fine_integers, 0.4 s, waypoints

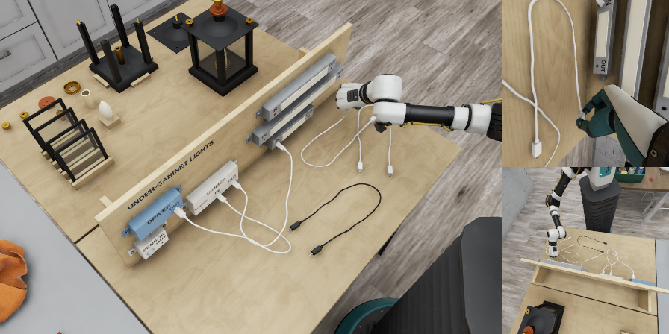R 400 -600 68, -12 -62 -78, 97 10 -22, 1, tips 18 36 124, 16 58 126, 7 45 63, -10 43 56, -22 42 50. Base. Camera 496 376 1058, 13 -55 -82, -97 -23 0
39952,-60022,6770,17285,20600,-8297,103,1780,3552,12447,1569,5822,12603,665,4487,6267,-1009,4281,5572,-2190,4173,5042,0,0,0

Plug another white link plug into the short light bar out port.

41447,-55423,7447,12603,24415,-5355,0,1953,5891,11542,2061,3443,11615,661,4488,6257,-1025,4303,5552,-2151,4175,5033,9,0,1
